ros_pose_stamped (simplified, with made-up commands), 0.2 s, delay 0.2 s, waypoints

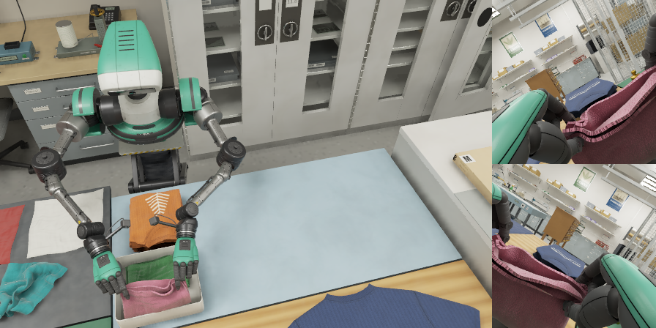R 811 -56 956, 51 29 -81, 79 22 57, 0, tips 16 37 123, 15 61 125, 7 45 62, -10 43 56, -22 41 51. L 802 99 949, 56 -18 -81, -82 -1 -57, 0, tips 14 -38 123, 16 -60 125, 6 -45 63, -10 -43 56, -22 -42 51. Base. Camera 1429 210 2077, -69 11 -71, 16 99 -1
right_pose: {position: {x: 0.8113, y: -0.0556, z: 0.9563}, orientation: {x: 0.560, y: 0.770, z: 0.280, w: 0.124}}
right_gripper: {position: 0.0005}
right_thumb: {thumb_x: 0.0159, thumb_y: 0.0372, thumb_z: 0.1230}
right_index: {index_x: 0.0155, index_y: 0.0607, index_z: 0.1251}
right_middle: {middle_x: 0.0066, middle_y: 0.0447, middle_z: 0.0624}
right_ring: {ring_x: -0.0100, ring_y: 0.0433, ring_z: 0.0558}
right_little: {little_x: -0.0218, little_y: 0.0414, little_z: 0.0509}
left_pose: {position: {x: 0.8023, y: 0.0987, z: 0.9493}, orientation: {x: -0.657, y: 0.687, z: -0.271, w: 0.149}}
left_gripper: {position: 0.0000}
left_thumb: {thumb_x: 0.0141, thumb_y: -0.0383, thumb_z: 0.1233}
left_index: {index_x: 0.0163, index_y: -0.0598, index_z: 0.1249}
left_middle: {middle_x: 0.0064, middle_y: -0.0446, middle_z: 0.0629}
left_ring: {ring_x: -0.0101, ring_y: -0.0434, ring_z: 0.0558}
left_little: {little_x: -0.0218, little_y: -0.0417, little_z: 0.0509}
base: {forward: 0.0000, left: 0.0000, turn_left: 0.000}

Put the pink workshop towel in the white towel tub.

right_pose: {position: {x: 0.8048, y: -0.0565, z: 0.9223}, orientation: {x: 0.546, y: 0.780, z: 0.275, w: 0.134}}
right_gripper: {position: 0.0000}
right_thumb: {thumb_x: 0.0163, thumb_y: 0.0502, thumb_z: 0.1184}
right_index: {index_x: 0.0181, index_y: 0.0460, index_z: 0.1197}
right_middle: {middle_x: 0.0066, middle_y: 0.0444, middle_z: 0.0632}
right_ring: {ring_x: -0.0102, ring_y: 0.0430, ring_z: 0.0557}
right_little: {little_x: -0.0214, little_y: 0.0414, little_z: 0.0509}
left_pose: {position: {x: 0.7955, y: 0.0971, z: 0.9152}, orientation: {x: -0.654, y: 0.689, z: -0.269, w: 0.157}}
left_thumb: {thumb_x: 0.0169, thumb_y: -0.0518, thumb_z: 0.1180}
left_index: {index_x: 0.0177, index_y: -0.0452, index_z: 0.1200}
left_middle: {middle_x: 0.0062, middle_y: -0.0434, middle_z: 0.0647}
left_ring: {ring_x: -0.0102, ring_y: -0.0431, ring_z: 0.0557}
left_little: {little_x: -0.0208, little_y: -0.0400, little_z: 0.0526}
base: {forward: 0.0000, left: 0.0001, turn_left: 0.000}
